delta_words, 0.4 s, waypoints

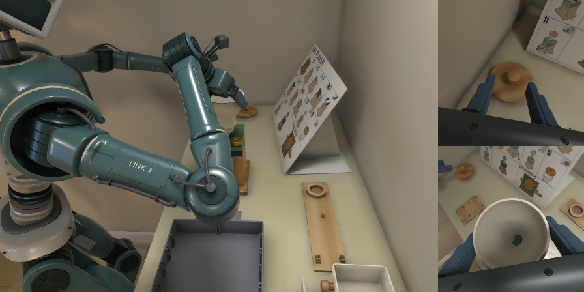R -11 351 792, 38 76 53, 81 1 -59, 95. L 7 528 1249, 78 61 14, 17 1 -98, 46. Base. Camera 618, -4 52 85, 100 8 0

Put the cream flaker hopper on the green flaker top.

R left 12 down 8 away 30 tipaway 0 close 4 L right 0 B500500500
